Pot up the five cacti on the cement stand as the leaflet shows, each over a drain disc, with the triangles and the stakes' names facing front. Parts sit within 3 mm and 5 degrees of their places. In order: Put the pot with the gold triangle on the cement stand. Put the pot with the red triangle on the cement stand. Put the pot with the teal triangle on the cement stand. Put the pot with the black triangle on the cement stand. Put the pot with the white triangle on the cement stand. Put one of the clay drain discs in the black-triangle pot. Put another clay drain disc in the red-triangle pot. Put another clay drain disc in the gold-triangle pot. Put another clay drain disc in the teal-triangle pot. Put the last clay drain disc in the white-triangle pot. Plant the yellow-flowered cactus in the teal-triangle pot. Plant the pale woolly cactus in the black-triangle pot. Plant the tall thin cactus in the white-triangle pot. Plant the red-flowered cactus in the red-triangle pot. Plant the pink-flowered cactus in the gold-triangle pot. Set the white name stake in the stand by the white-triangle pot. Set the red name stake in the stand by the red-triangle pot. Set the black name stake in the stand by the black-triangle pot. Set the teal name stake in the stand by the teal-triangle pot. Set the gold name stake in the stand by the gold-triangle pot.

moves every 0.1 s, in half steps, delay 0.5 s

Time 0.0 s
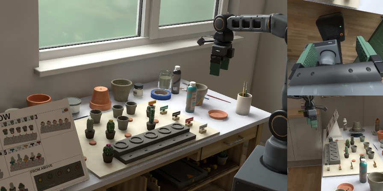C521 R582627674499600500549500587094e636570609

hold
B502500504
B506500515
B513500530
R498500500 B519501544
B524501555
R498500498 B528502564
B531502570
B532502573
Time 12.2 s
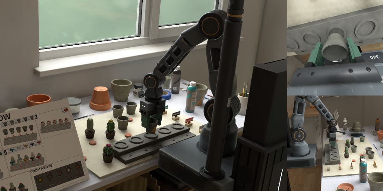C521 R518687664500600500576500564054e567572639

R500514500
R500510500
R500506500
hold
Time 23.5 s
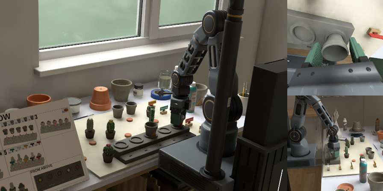C521 R548691692500600500544500590068e572573649

R399484494501480504500
R396488493501478504500
R398492494501476506500
R399494494499476506500
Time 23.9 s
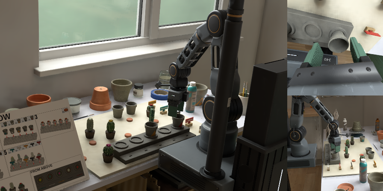C521 R541681692499600500540500591068e575571642

R399496494501474506500
R398498494501472506500
R398498492501472508500
R398498494499472508500
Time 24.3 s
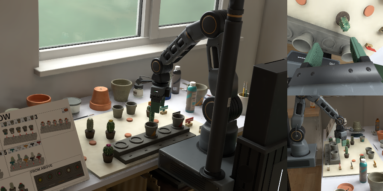C521 R519678690496600501525500597068e567573645

R399500494499470508500
R399504494499470506500
R398504492501472508500
R398506492499472508500
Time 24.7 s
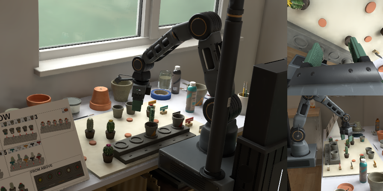C521 R497677688492600500506500600068e557577649

R399508494499472508500
R399510494499472506500
R398514494499474506500
R399516494499476506500
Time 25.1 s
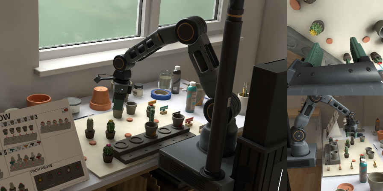C521 R475677686488599498484500599068e544583652

R399520494499478506500
R399526494497480506500
R408536493497484504500
R420542496499486504500
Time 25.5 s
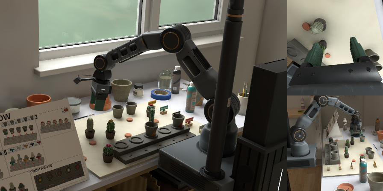C521 R453679684485599494464500593068e531594655

R447540499
R475536502
R493522503500500502500
hold
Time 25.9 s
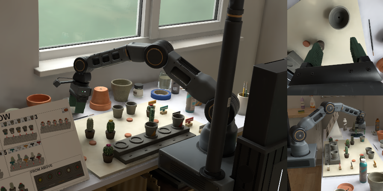C521 R432684682484598490451501587068e517614657

R500502502
hold
hold
R500508498
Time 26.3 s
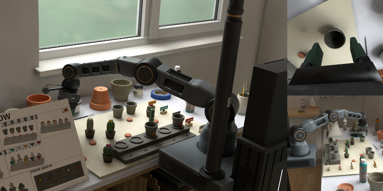C521 R425690681483598489447500585068e512626657

R499516496
R497526495
R495530495
R494526497
R496520497
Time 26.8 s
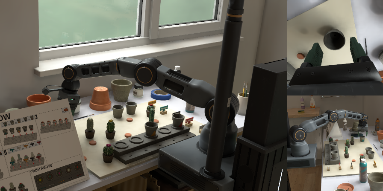C521 R425691681482598489447500585068e512627658

R498514498
R498510498
hold
R500502500
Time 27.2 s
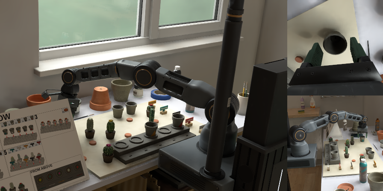C521 R424696680483598489447500585068e511630657

hold
hold
hold
hold
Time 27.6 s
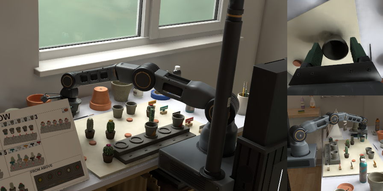C521 R424699680482598489447500585068e510632657

R502500502
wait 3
R500500500500500500460
R500500500500500500460
R500500500500500500460
hold
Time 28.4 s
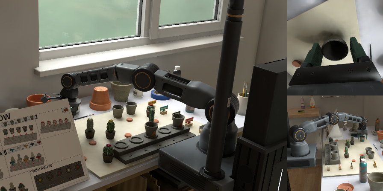C521 R424699680482598489447500585068e510632657

R500500500500500500460
R500500500500500500460
R500500500500500500490
R500500500500500500490
R500488500500500500490
R502468498
R512444492500504500500
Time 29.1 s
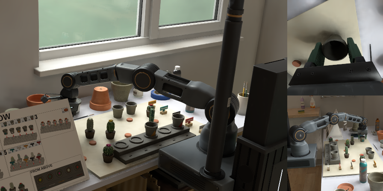C521 R424699680482598489447500585055e510632657

R528424483500512500500
R544420471500522500500
R555430463500532500500
R562446459500542500500
R567458455500548498500
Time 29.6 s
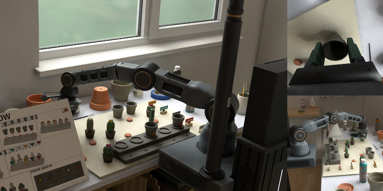C521 R424695680482598489448500585055e512626657

R569468456500552498500
R567478457500556500500
R567486457500558500500
R569492456500560498500
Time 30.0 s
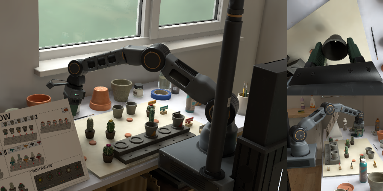C521 R434680673480598493465500594055e522602651

R567496455498560498500
R567500457498560500500
R569504456500560500500
R571508454500558500500
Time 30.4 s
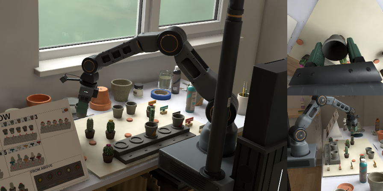C521 R447674665479598500500500600055e532590645

R571514454500556498500
R571518454500552498500
R569526454500546500500
R565536455500538500500
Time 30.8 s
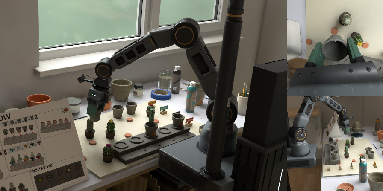C521 R464673655481598510548501588055e546579636

R549542466498526500500
R526540482498514500500
R509530496
hold
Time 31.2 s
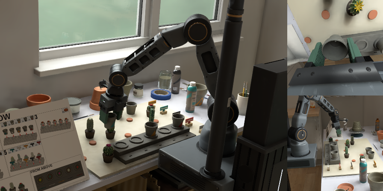C521 R480677645487598517579500562055e554575632

hold
R500498500
hold
hold
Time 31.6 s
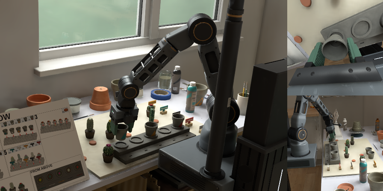C521 R489685639490598518588500548055e552576630

R500504498
R501508494
R501512496500502500500
R500514498
R500514500
